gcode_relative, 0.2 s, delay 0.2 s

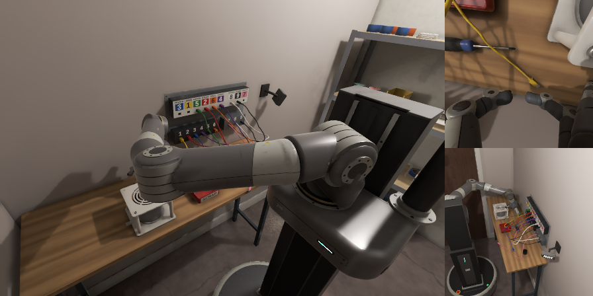R 259 -637 909, -9 -31 -95, 99 9 -13, 21, tips 0 -23 158, 30 125 157, 0 21 160, -30 125 157. Base. Camera 516 160 1562, -52 -66 -55, -81 58 7

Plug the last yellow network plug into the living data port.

G91 G1 X9.8 Y-4.2 Z-6.2 A-1.5 B-3.6 C8.2 S21.7
